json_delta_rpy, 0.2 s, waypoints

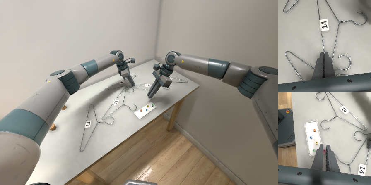R 635 -5 74, -20 41 -89, 90 44 0, 9. L 797 128 16, 9 -36 -93, -97 -24 0, 1. Base. Camera 138 9 589, 70 8 -71, 11 -99 0

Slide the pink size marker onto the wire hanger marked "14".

{"right": {"position": {"x": 13.6, "y": -5.8, "z": -1.5}, "rotation": {"roll": -5.6, "pitch": -2.8, "yaw": 16.2}}, "left": {"position": {"x": 0.1, "y": 0.1, "z": -0.3}, "grip": 0.00}, "base": {"forward": 0.0, "left": 0.1, "turn_left": 0.0}}
